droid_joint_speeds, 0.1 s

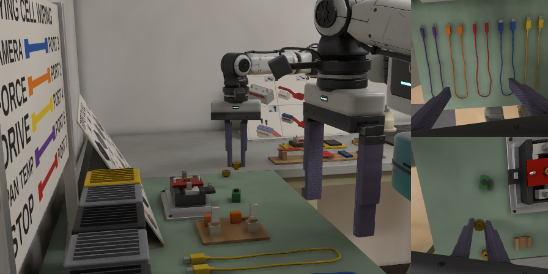R joints 85 73 -84 105 89 -92 -48, 424 -388 76, -1 0 -100, 98 -17 -1, 24. L joints 103 58 -84 120 -75 101 -107, 373 240 181, 0 0 -100, 17 -99 0, 128. Torso joints 329. Base. Camera 596 852 420, -7 -97 -21, -100 8 -2

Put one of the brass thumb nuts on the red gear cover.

[0.06, -0.50, 0.11, -0.30, -0.03, -0.18, -1.59, 0.91, 0.00, 0.01, 0.00, 0.00, 0.00, 0.00, -0.01, 0.00, 0.000, 0.000, 0.000, 0.00]
